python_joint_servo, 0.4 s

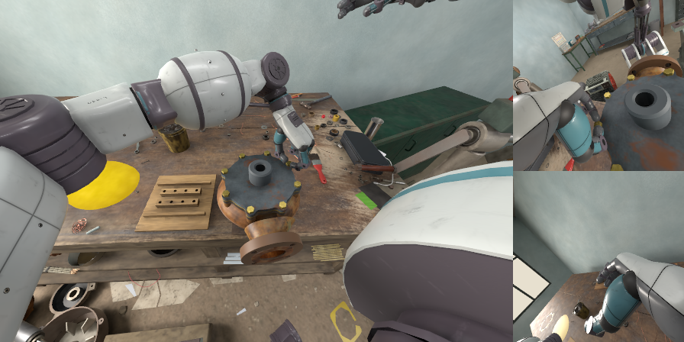R joints 33 137 -50 88 -134 -66 -34, 547 -677 508, 31 87 -38, 94 -34 -2, 84, tips 21 6 153, 30 110 155, 6 110 155. L joints 118 -12 -91 80 128 -83 -81, 427 -359 178, -4 1 -100, 99 15 -4, 3, tips 25 -40 133, 28 -72 135, 9 -56 79. Torso joints 426. Base. Head -38 48. Camera 202 -47 558, 52 -42 -74, -62 -78 0
right.servo_j([0.580, 2.395, -0.874, 1.535, -2.332, -1.155, -0.591])
right.gripper.move(0.084)
right.move_thumb(0.021, 0.006, 0.153)
right.move_index(0.030, 0.110, 0.155)
right.move_middle(0.006, 0.110, 0.155)
left.servo_j([2.052, -0.210, -1.586, 1.400, 2.238, -1.450, -1.421])
left.gripper.move(0.003)
left.move_thumb(0.025, -0.040, 0.133)
left.move_index(0.028, -0.072, 0.135)
left.move_middle(0.009, -0.056, 0.079)
torso.move(0.426)
base.move(0.000, 0.000, 0.000)
head.move(-0.670, 0.837)

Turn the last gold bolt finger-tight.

right.servo_j([0.578, 2.393, -0.874, 1.534, -2.332, -1.154, -0.591])
right.move_middle(0.005, 0.111, 0.155)
left.servo_j([2.062, -0.376, -1.600, 1.230, 2.211, -1.831, -1.912])
left.gripper.move(0.000)
left.move_thumb(0.028, -0.060, 0.123)
left.move_index(0.031, -0.054, 0.124)
left.move_middle(0.009, -0.055, 0.079)
